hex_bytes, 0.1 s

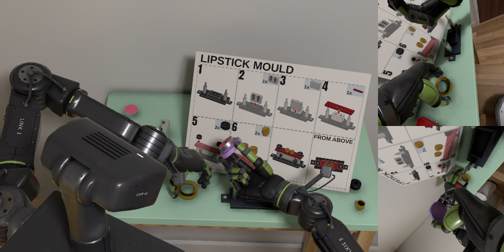R 112 951 889, -70 -58 43, -36 80 48, 49, tips 16 14 124, 24 79 125, 5 78 125, -10 43 56, -22 42 51. L 19 1136 932, -4 100 -1, -86 -4 -51, 64, tips 15 -8 124, 24 -88 125, 7 -87 125, -10 -40 62, -22 -39 57. Base. Camera 1152, 1 70 71, 100 -2 0

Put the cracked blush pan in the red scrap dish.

800800800800800800A3A8008008008008008008008008008008008008008008008008007E7800800800513800800800800800800800800800800800800800800800800800800
